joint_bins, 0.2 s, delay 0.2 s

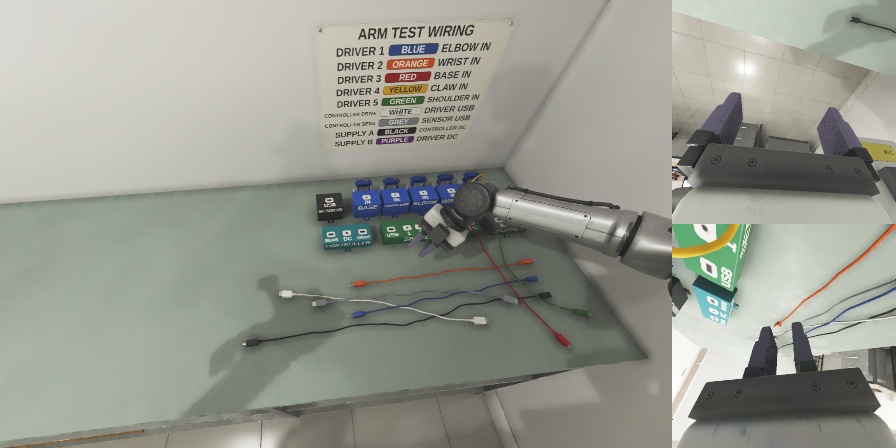R joints 92 54 -111 90 120 -56 72, 552 -281 922, -1 49 -87, -77 -56 -31, 22. L joints 159 76 -125 128 122 -106 52, 311 365 1218, 0 0 -100, 0 -100 0, 94. Torso joints 327. Base. Head -10 52. Camera 234 -13 1469, 61 -11 -79, -17 -98 0

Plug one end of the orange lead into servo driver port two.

112 129 138 129 158 137 141 59 128 128 128 128 128 128 128 255 128 128 128 128 128 128
